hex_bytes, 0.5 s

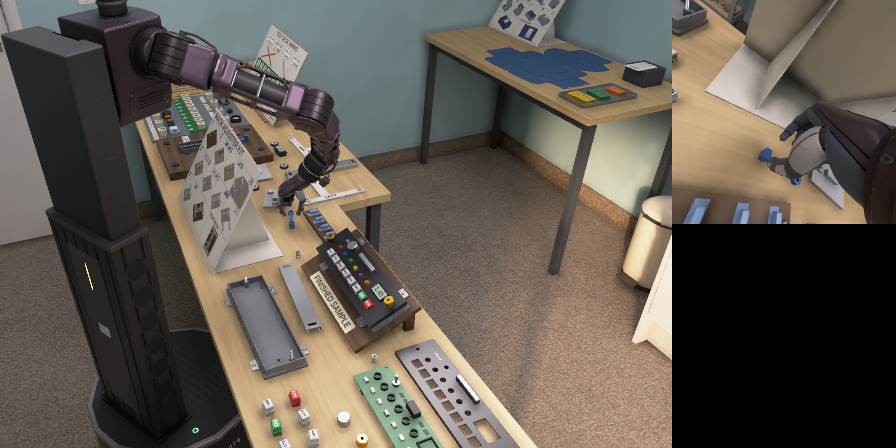R -127 894 1407, -1 100 0, -100 -1 -10, 16, tips 12 20 104, 13 59 105, 5 37 62, -8 34 55, -18 33 50. Base. Camera 1707, 0 55 83, 100 0 0

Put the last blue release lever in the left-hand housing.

7F97FD958800800800CD3800800800800800800800800800800800800800800800800800800
